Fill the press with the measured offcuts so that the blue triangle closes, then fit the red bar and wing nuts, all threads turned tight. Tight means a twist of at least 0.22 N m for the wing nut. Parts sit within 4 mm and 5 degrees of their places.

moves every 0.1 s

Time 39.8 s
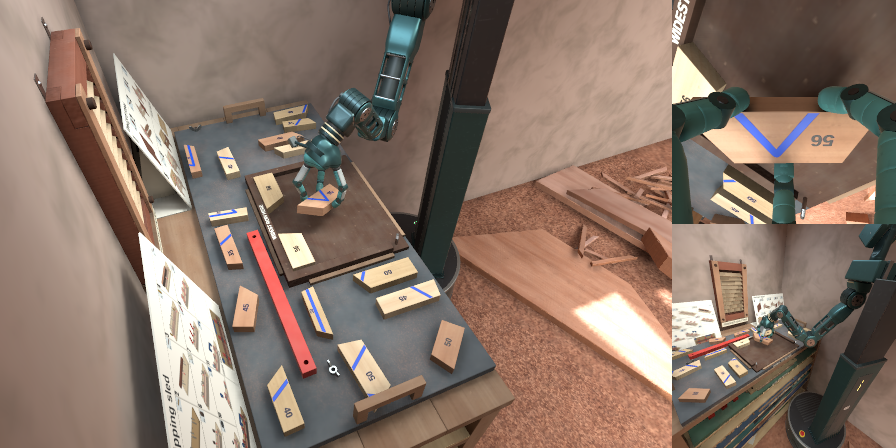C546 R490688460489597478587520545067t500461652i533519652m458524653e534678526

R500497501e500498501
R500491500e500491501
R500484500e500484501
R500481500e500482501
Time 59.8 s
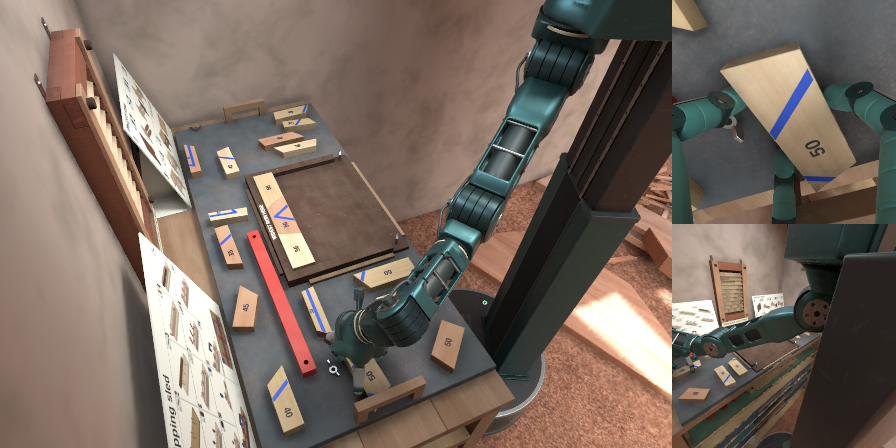C546 R511705352500600500585500447065t500461652i537521653m466520652e565641396

R500500500m511494497
Rt500510498i485491496m511493497
hold
hold
R499499502
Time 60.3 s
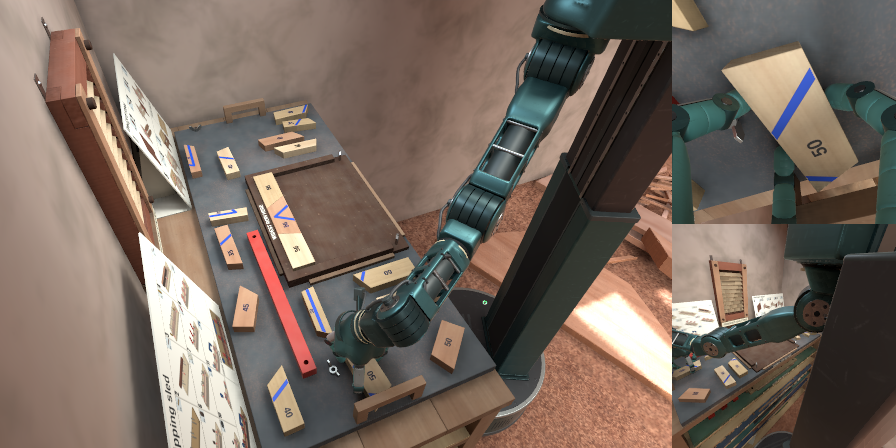C546 R511705352500600500585500447060t500464652i538522653m469518651e565641396

R499499503
R498499506
R497498507
R497498507
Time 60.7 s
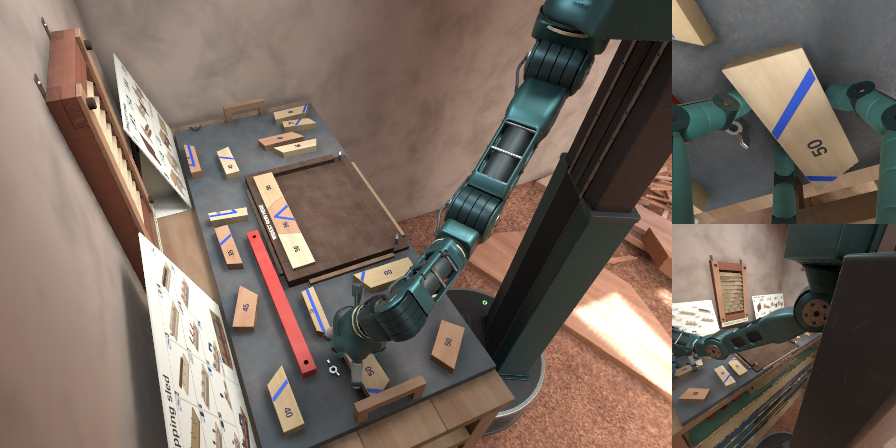C546 R510704355500600500585500447060t500464652i538522653m469518651e565644398

R497498506
hold
hold
hold
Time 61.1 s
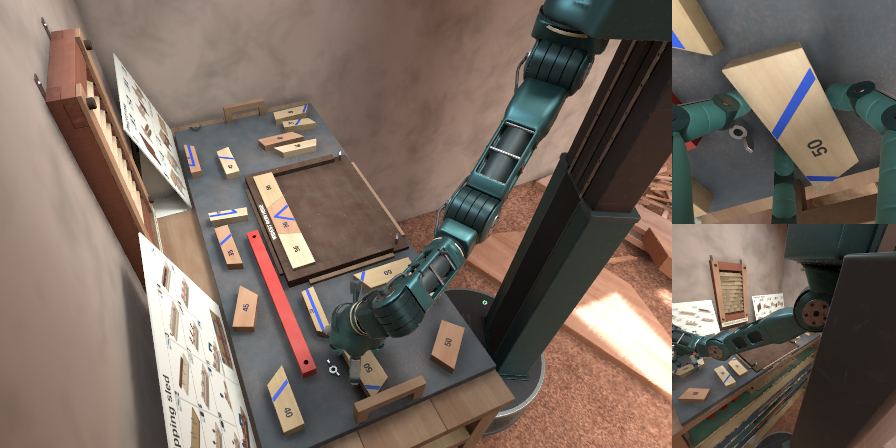C546 R509704356500600500585500447060t500464652i538522653m469518651e565645399

R500483500
R499467502
R493459509
R486462520500501499500
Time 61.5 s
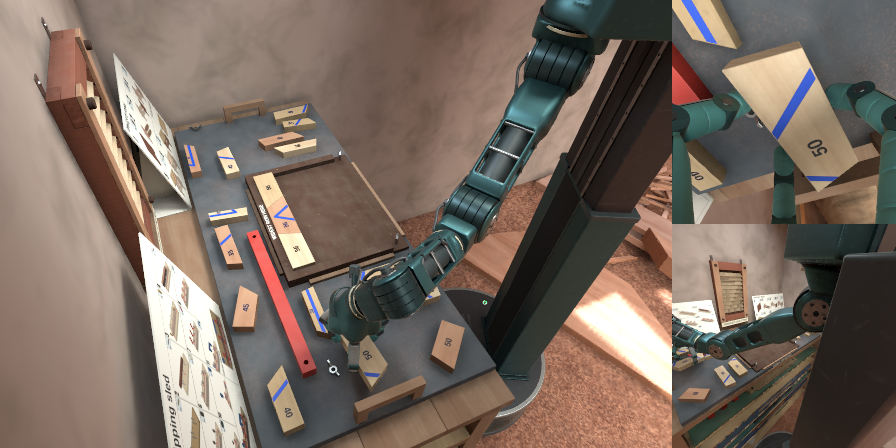C546 R508693357500600500585500447060t500465652i538522653m470518651e564645399

R474476535
R466491547501502498500
R463500555501502498500
R465500557500502499500
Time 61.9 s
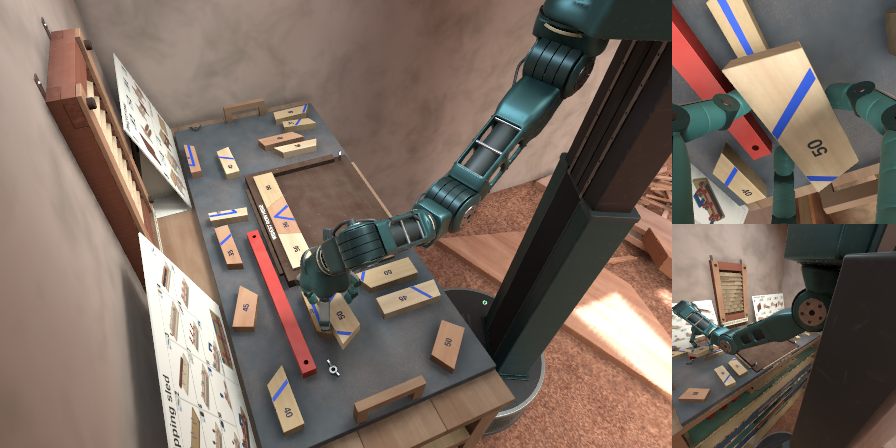C546 R494687379503600500583498445060t500465652i538522653m470518651e557647408

R469500558500502500500
R472500559
R474499561500502500500
R476500562
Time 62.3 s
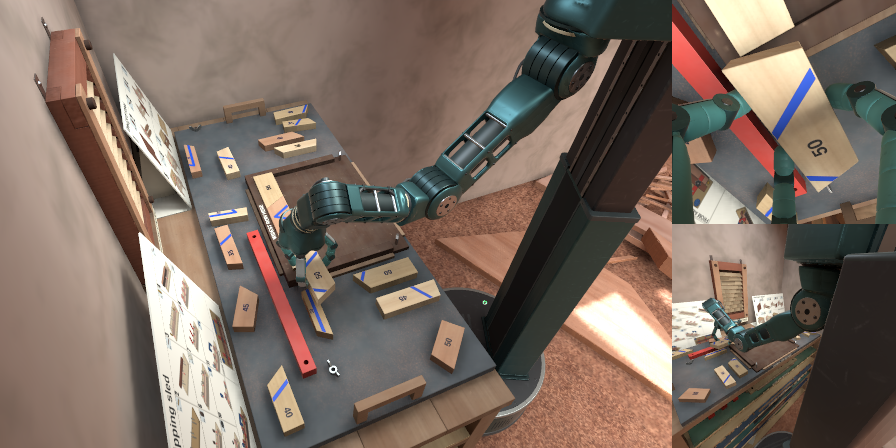C546 R483687404503600500582497442060t500465652i538522653m470518651e551651422

R478500563500502500500
R482500564
R485500565501501501500
R488501564500501502500
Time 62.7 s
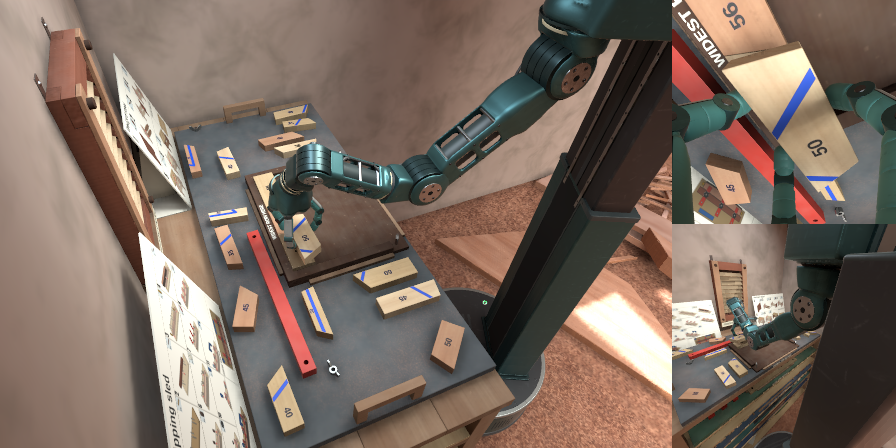C546 R476687431502600500581498441060t500465652i538522653m470518651e548655436

R492503565500502502500
R495505565
R501509564501501500500
R505512559501501500500
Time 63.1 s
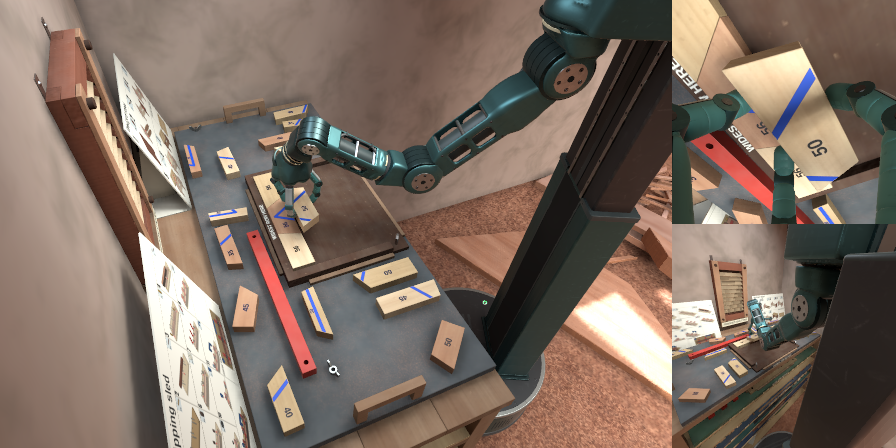C546 R476690458501600500580499440060t500465652i538522653m470518651e549659450

R507512545
R506508531
R503504515
hold
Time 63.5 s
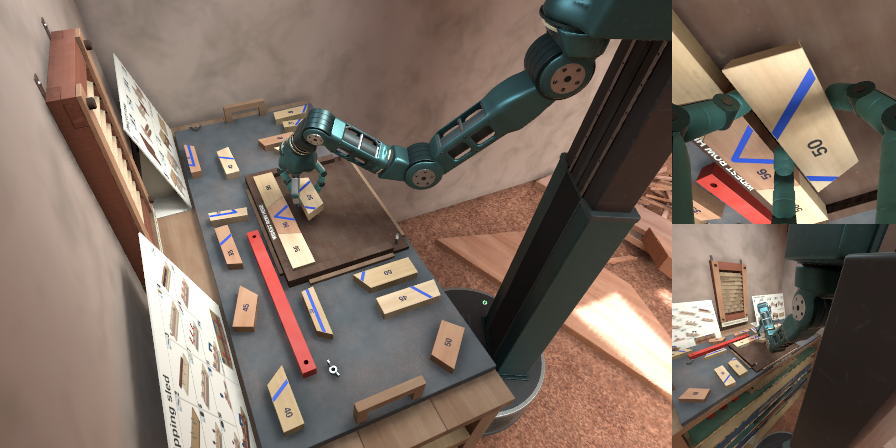C546 R478693470501600500580499439060t500465652i538522653m470518651e552662457

hold
hold
R500500500500501499500
hold
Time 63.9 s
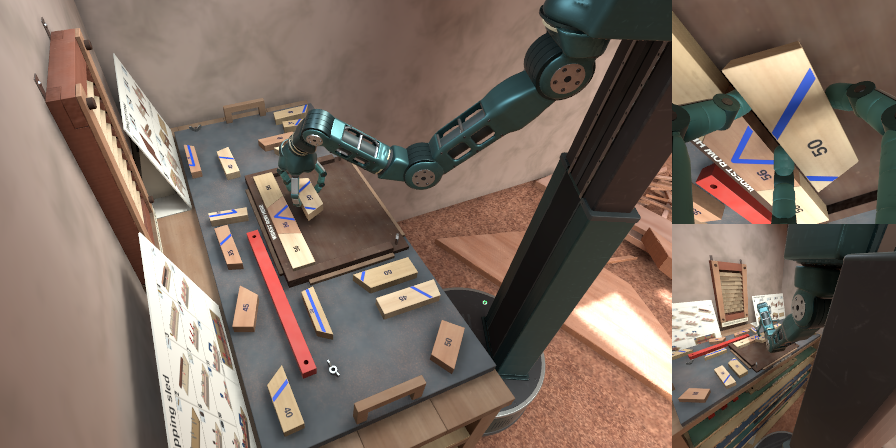C546 R478694469501600500579499439060t500465652i538522653m470518651e552662457

R499500500
R498502500500500498500
R499507500
R499511500
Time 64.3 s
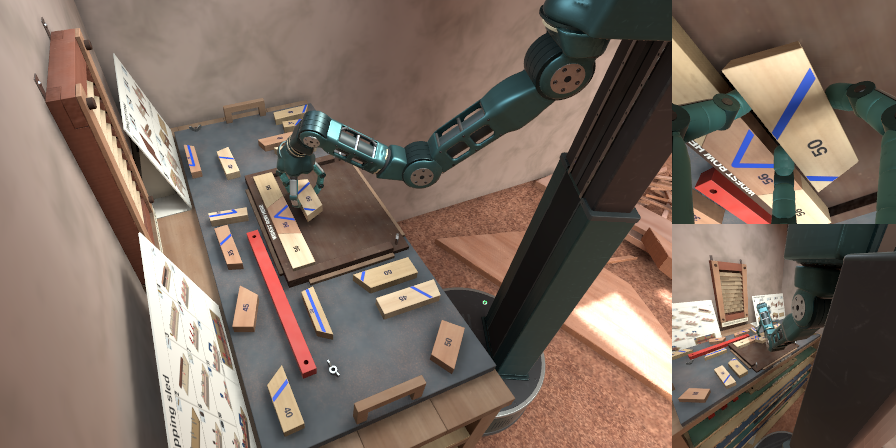C546 R477695469503600500579497439060t500465652i538522653m470518651e551661457

R500514500
R500513501
R501510500
R501507500
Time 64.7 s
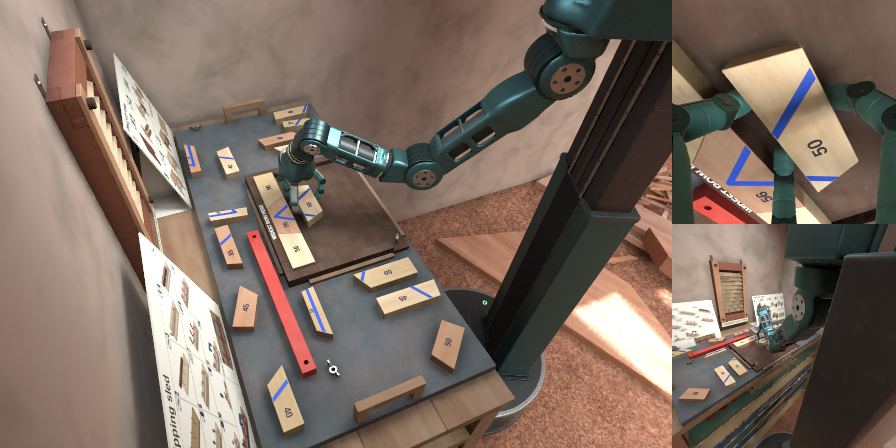C546 R477701470503600500579497439060t500465652i538522653m470518651e552662457

R500504500
R500503500t500506498
Rt500502499i488493497m504498499
R500500500t500494500i497498499m496502500
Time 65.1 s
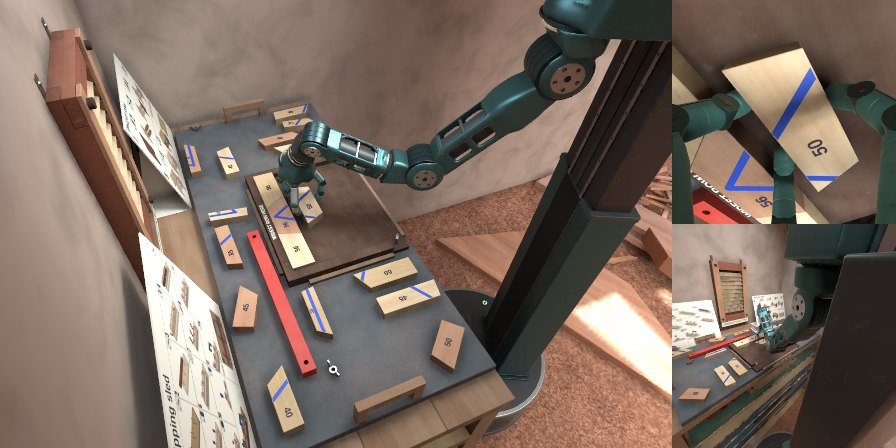C546 R477702470503600500579498439061t500464651i538522653m469518651e553662457

Rt500489501i502501500m490506501
Rt500488501i503502500m489506501
Rt500491501m490506501
Rt500497500m496502500
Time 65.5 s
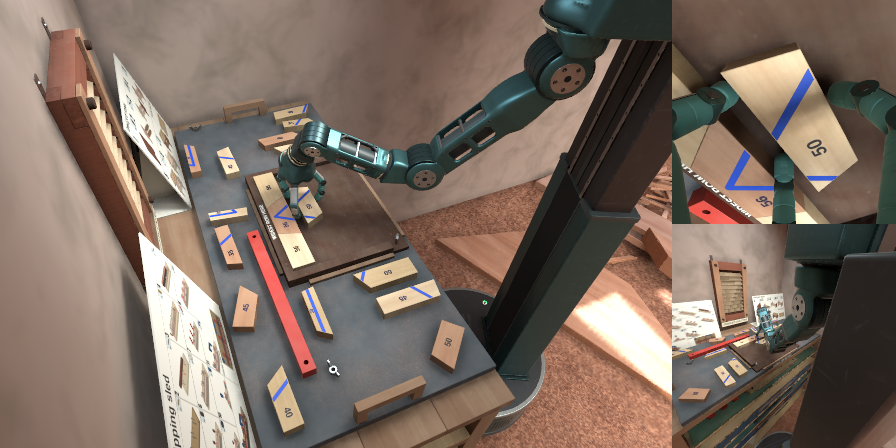C546 R477702470503600500579497439078t500452652i541523653m459523652e552662457

hold
R500499500t500501500m501499500
R500493500
R500486500
R500483500
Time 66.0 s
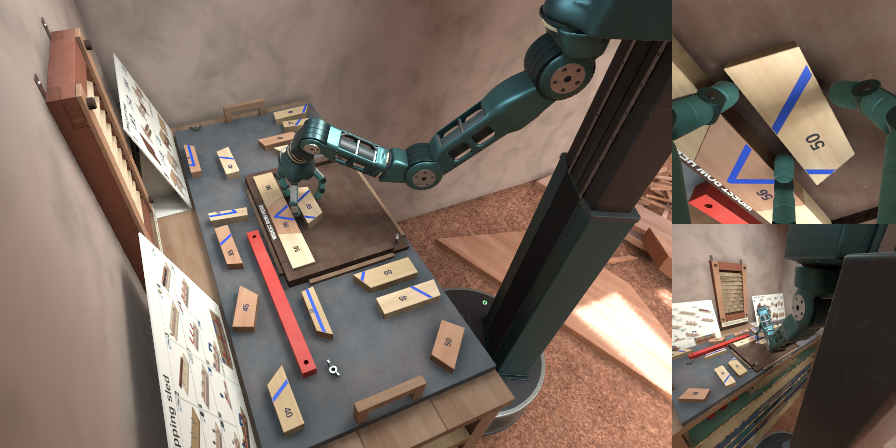C546 R477700470503600500579497439079t500452652i541524653m459524652e552662457

R502486500t500503500i498499500m502499500
R508491502t500505500i496497500m504498500
R516496504500500501500t500505500m504498500
R526500506t500505500i496497500m504498500
